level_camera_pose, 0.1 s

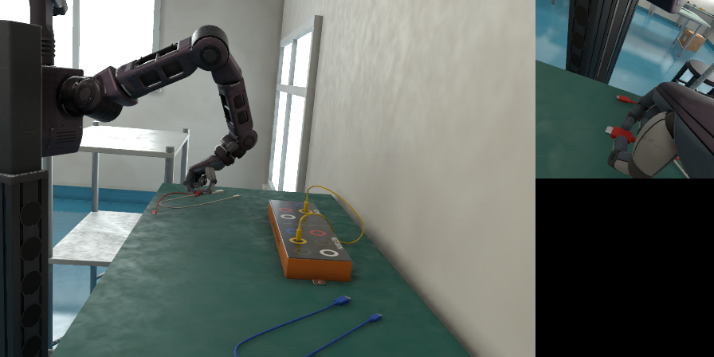R -161 313 1252, -5 95 -32, -99 0 16, 3, tips 15 27 90, 15 47 91, 5 37 53, -8 35 48, -18 34 43. Base. Camera 376, 2 20 98, 100 -9 0
R460578563495595468401500516003t500500500i500500500m500500500r500500500l500500500 B500500500

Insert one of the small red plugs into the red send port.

R465575563494598482404500527000t503524484i506479482l501499501
